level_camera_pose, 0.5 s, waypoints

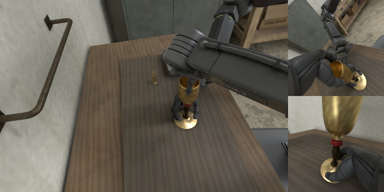R 92 547 383, 0 81 -59, -99 -9 -13, 46, tips 19 10 104, 20 64 105, 8 74 104, -8 33 52, -17 33 47. L 95 384 380, 0 100 0, -27 0 -96, 47, tips 10 -8 104, 21 -66 105, 6 -69 105, -8 -34 49, -18 -33 44. Camera 1316, -8 74 67, 99 10 0
R523637346500581441401491487046t500500500i500500500m500500500r500500500l500500500 L524596345500600500473500404047t500500500i500500500m500500500r500500500l500500500

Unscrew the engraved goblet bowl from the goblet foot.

R523639346501581442401492487044t494501500i500504500m497495501r500501500l500501499 L523596345500600500550500413032t509470494i497511498m498516497r499498498l500498499
